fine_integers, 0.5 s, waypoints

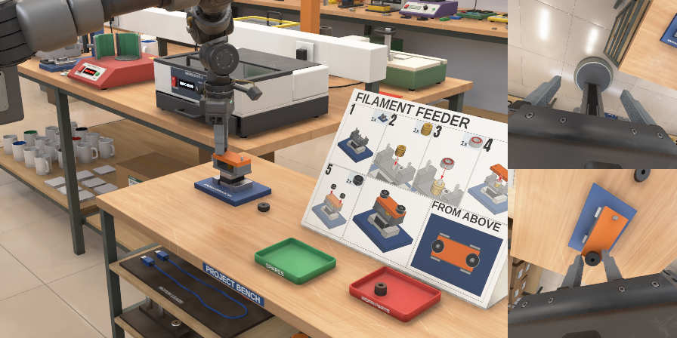R 573 -230 101, 0 0 -100, -82 -57 0, 35. L 373 105 333, 0 0 -100, 0 -100 0, 110. Base. Camera -421 -1260 596, 68 64 -36, 68 -73 -1
57315,-23037,10118,27822,-14531,26,3463,37312,10458,33324,31412,18,-4,11000,0,0,0

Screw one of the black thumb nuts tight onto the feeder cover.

57317,-23064,10087,27576,-14979,12,0,37305,10441,33336,31408,20,0,11000,-2,1,-2
